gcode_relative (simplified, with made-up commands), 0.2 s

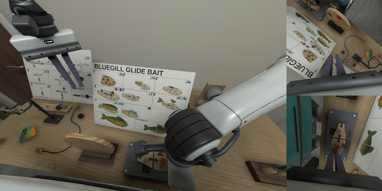R 219 -79 52, -1 -10 -100, 100 -1 -1, 7. L 401 295 227, 0 0 -100, -70 72 0, 13. Base. Head 7 46. Camera 150 10 458, 69 8 -72, 12 -99 0

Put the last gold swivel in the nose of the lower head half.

T1 G91 G1 X5.4 Y-7.2 Z-0.8 A-0.8 B-0.1 C0.0 S0.1
